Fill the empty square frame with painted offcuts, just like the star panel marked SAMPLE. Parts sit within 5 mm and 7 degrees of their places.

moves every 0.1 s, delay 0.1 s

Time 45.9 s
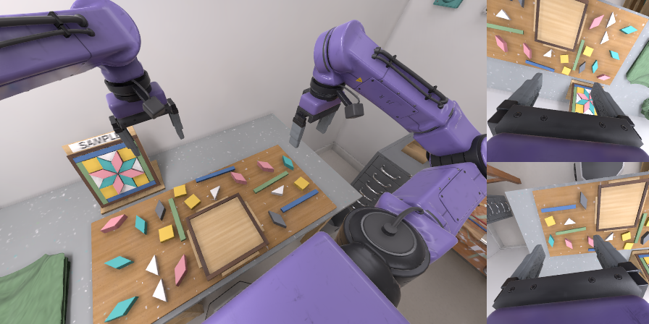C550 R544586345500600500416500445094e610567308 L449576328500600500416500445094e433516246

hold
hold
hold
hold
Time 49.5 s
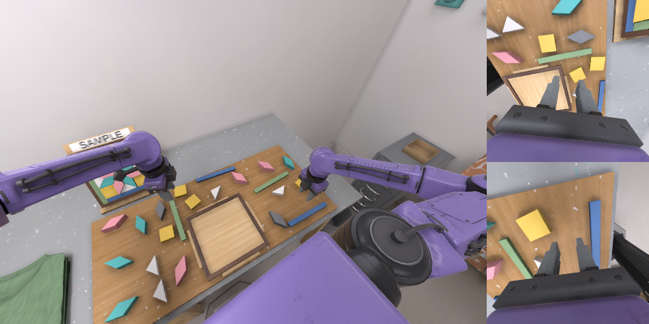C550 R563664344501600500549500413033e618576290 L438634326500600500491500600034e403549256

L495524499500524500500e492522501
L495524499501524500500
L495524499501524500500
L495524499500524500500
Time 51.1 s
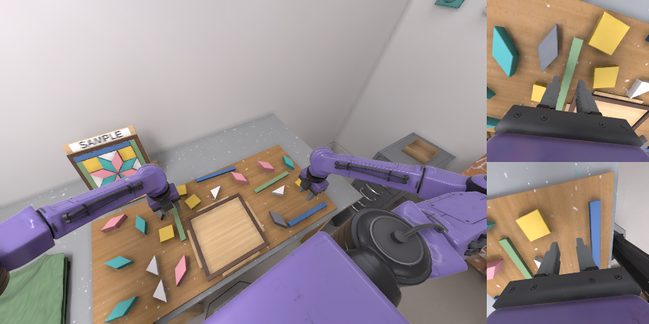C550 R563664344501600500549500413033e618576290 L432664325500600500586500552034e398574257

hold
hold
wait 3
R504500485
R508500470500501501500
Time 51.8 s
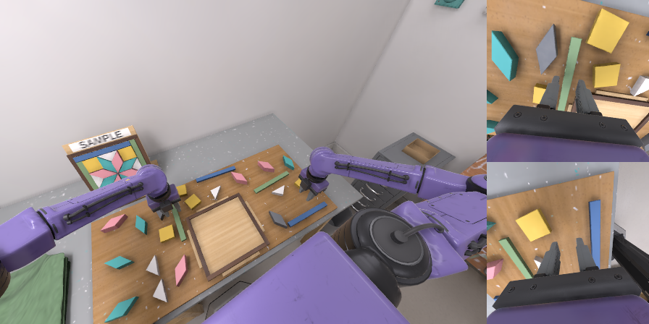C550 R563664343501600500549500413033e618576290 L432664325500600500587500548034e398574257

R511501459
R511502459
R508507471
R504512485
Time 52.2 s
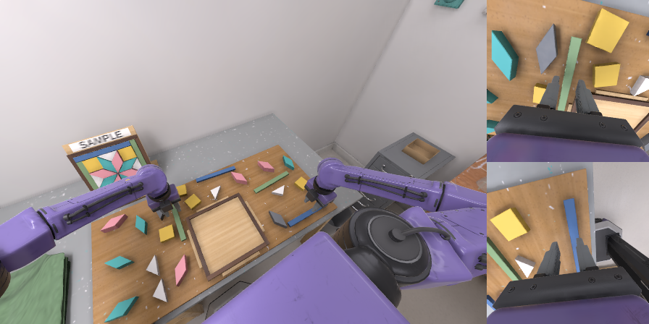C550 R566665331500600500548500412033e620575279 L432664325500600500587500549034e398574257

R501517496
R500518499
R500515500
R501511500
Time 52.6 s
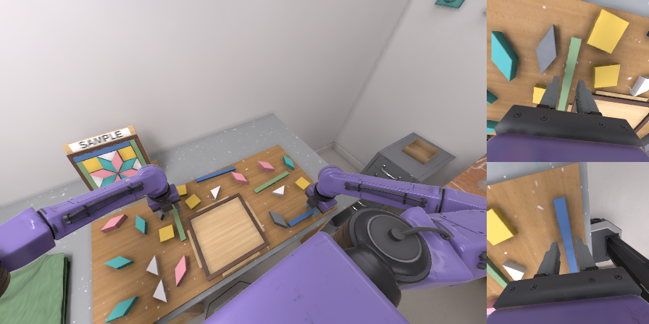C550 R567670328500600500548500412033e621575278 L432665325500600500587500549034e398574256

R500506500
hold
hold
R500500500501500500467
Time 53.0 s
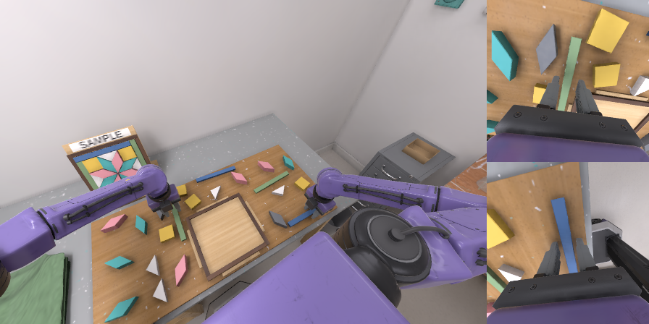C550 R567672329500600500548500412033e620575280 L432664325500600500587500549034e398574257

hold
hold
hold
R500499500
R500493500
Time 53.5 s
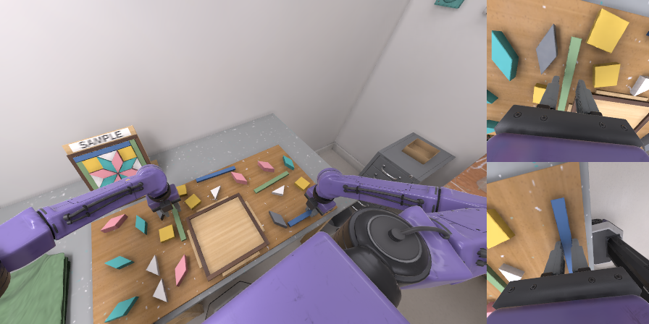C550 R567673329500600501548501412018e621575279 L432664325500600500587500549034e398574257

R500486500
R499478500
R495476500
R482481503
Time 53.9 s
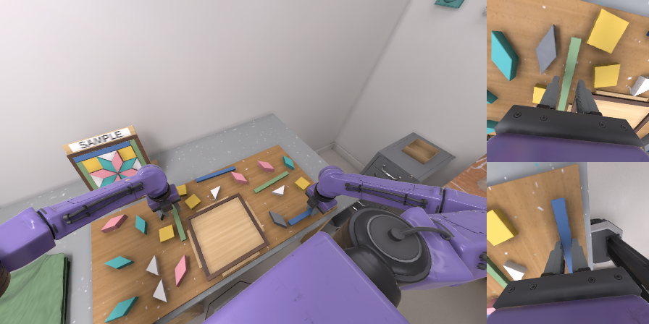C550 R567669329499600501548501412018e621574277 L432664325500600500587500549034e398574257

R466489507
R451495509
R441498508
R437499503
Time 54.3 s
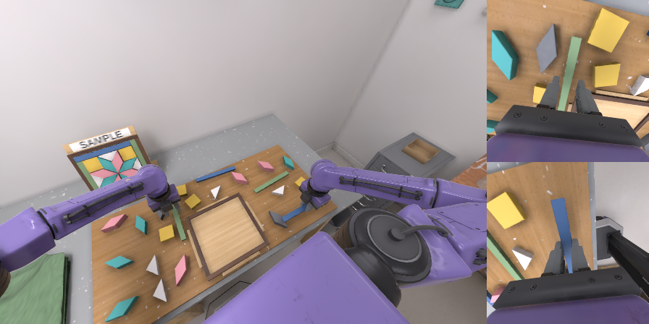C550 R555664331500600500548500412018e618575291 L432664325500600500587500549034e398574257

R435499497
R436499490
R438500483
R441500476
